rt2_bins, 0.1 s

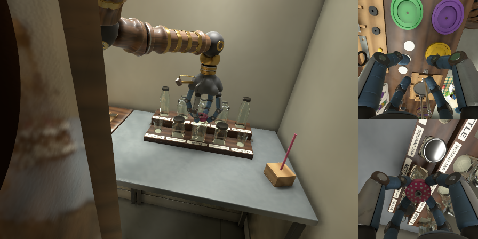R 640 -258 131, 0 1 -100, 88 -48 -1, 53, tips 0 -36 178, 36 0 178, 1 36 178, -36 0 178. L 574 355 167, 0 0 -100, -71 -71 0, 59, tips 0 39 179, 40 0 179, 0 -39 179, -39 0 179. Base. Camera -99 -190 493, 88 3 -47, 7 -99 7

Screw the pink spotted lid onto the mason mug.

0 128 128 128 127 128 89 206 128 128 128 128 128 128 128 128 128 128 128 128 128 128 128 128 128 128 178 128 128 128 128 128 128 128 128 128 128 128 128 128 128 128
